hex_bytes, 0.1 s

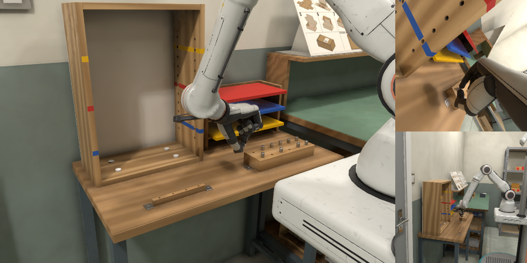R 153 406 971, 42 90 15, 42 -33 85, 0, tips 24 52 155, 26 78 157, 9 62 96, -14 59 85, -30 57 77. Base. Camera 480, 0 35 94, 100 0 0

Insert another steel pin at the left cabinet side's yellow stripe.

7CC83D8057E6772742FFF800800800800800800800800800800800800800800800800800800
